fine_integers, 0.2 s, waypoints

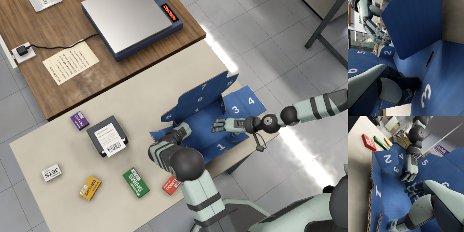R 464 -41 50, 19 25 -95, 56 77 31, 70, tips 12 -1 104, 18 82 105, 3 82 105, -10 82 102. L 552 108 19, 42 3 -91, -9 100 -1, 0, tips 10 -33 103, 18 -43 104, 4 -42 104, -10 -42 101. Base. Camera 211 340 1210, 32 -19 -93, -45 -89 3
46358,-4100,4990,9348,28576,4494,6975,1156,-76,10438,1765,8151,10547,336,8168,10524,-1036,8216,10225,55228,10792,1863,-1297,27061,78,0,965,-3317,10266,1762,-4269,10422,353,-4205,10430,-1037,-4182,10146,0,0,0

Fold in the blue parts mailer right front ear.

46321,-4062,4639,9390,28587,4491,7022,1414,-133,10494,1772,8116,10505,409,8174,10524,-1039,8198,10227,55046,10884,468,-1284,27248,170,0,1759,-6581,8329,1569,-2549,9416,427,-3159,9881,-926,-3814,9953,-1,5,0
